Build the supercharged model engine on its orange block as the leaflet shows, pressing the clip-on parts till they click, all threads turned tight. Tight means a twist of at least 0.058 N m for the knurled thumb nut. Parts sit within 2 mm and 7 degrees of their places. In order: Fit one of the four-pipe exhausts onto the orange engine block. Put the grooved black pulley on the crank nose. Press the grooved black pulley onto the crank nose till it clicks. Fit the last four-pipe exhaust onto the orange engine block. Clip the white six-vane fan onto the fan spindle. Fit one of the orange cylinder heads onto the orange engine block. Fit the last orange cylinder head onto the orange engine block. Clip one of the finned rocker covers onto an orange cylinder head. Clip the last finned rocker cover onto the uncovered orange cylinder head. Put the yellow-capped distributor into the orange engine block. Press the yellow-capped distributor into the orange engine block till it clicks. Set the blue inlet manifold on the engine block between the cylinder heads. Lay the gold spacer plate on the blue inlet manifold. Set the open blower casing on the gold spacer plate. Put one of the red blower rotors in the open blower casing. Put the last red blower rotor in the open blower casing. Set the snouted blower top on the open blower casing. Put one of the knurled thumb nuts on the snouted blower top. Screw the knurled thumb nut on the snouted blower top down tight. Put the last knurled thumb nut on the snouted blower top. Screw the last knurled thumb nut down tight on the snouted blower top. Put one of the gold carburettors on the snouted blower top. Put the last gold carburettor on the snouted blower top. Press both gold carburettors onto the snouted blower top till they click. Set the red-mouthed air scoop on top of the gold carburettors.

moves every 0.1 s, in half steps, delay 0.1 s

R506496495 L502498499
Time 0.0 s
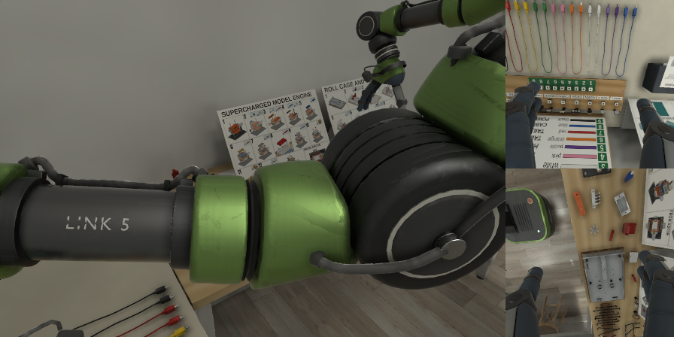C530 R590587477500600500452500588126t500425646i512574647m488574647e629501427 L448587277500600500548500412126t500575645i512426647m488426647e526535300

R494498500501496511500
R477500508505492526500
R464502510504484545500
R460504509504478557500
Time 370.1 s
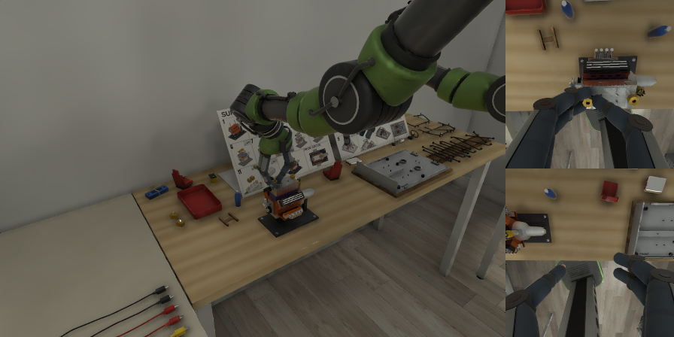C530 R573604474500600500580500560065t500458645i512540646m488540646e634556412 L512622446498600500595501532002t500511645i512495645m488489647e539539368

L503498488507648506500t500493498i500501500m500507498
L501498488508648509500t500492497i500502499m500508497
L500498487507648512500t500491497i500503499m500509497
L499498489504646514500t500491496m500510496
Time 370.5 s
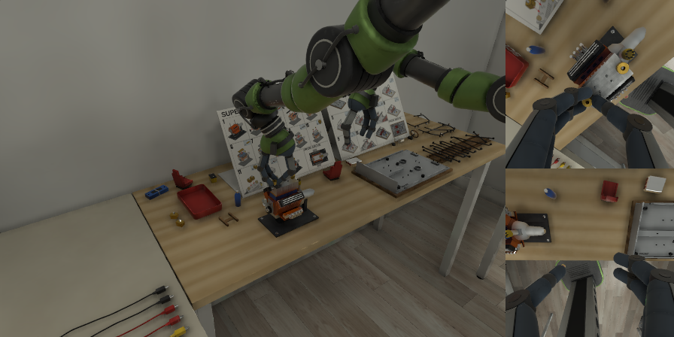C530 R573604474500600500580500560065t500458645i512540646m488540646e634556412 L512622445497600506590505456001t500510645i512495645m488489647e535529380

L496498491499646512500t500490497i500504499
L494498492493646510500t500491497m500511496
L493498494489648509500i500504498
L493500496489648509500m500511495
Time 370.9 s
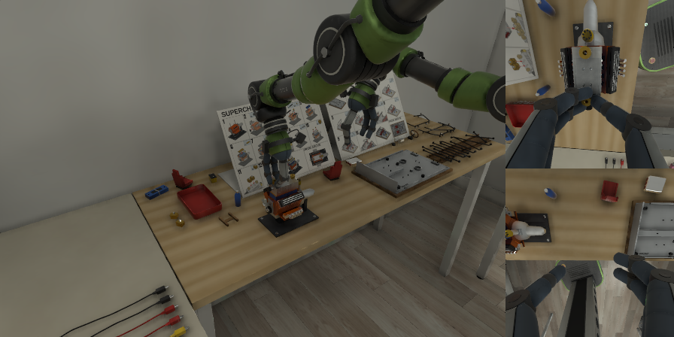C530 R573604474500600500580500560065t500458645i512540646m488540646e634556412 L512622444497600509533509406000t500509645i512495645m488489647e538526385

L494500498488648507500t500491496m500509496
L494500500486648504500
L493500502489648503500
L495500503491648502500
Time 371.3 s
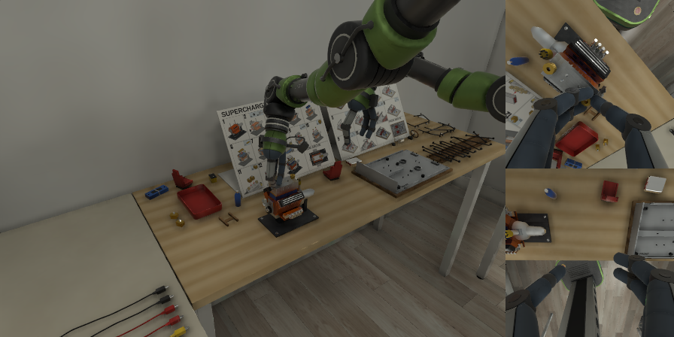C530 R573604474500600500580500560065t500458645i512540646m488540646e634556412 L511622444500600503457503410000t500509645i512496645m488490647e544528385

L495500503495648503500
L498498501497648503500
L498498501501650504500
L499498502501650502500
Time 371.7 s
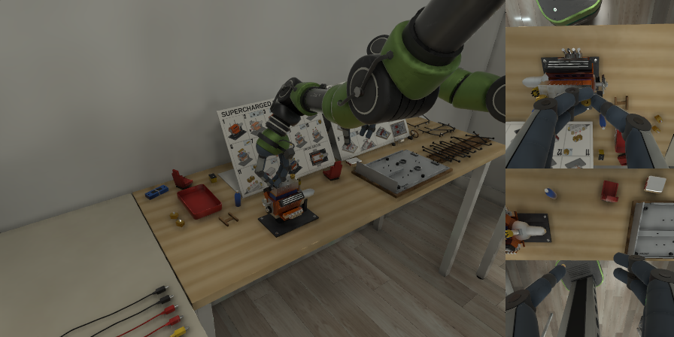C530 R573604474500600500580500560065t500458645i512540646m488540646e634556412 L510622445502600499406501467000t500509645i512496645m488490646e550538374

L501500502503650503500
L501500502504648501500
L502498501504642501500
L502500501504634501500
